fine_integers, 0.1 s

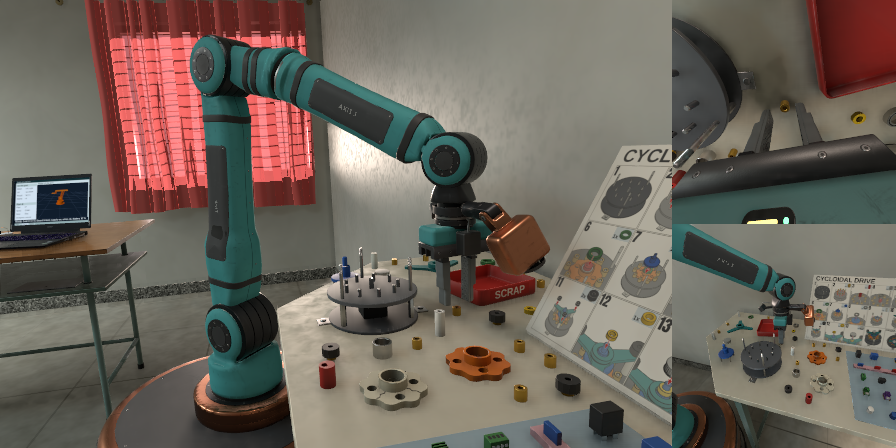R 548 -220 35, 0 0 -100, 86 50 0, 33. Camera 491 -923 282, -19 97 -17, 98 18 -6
54804,-22021,3523,15663,27223,-18,3314

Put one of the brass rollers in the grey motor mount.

54984,-21876,2097,15655,27230,-22,3314
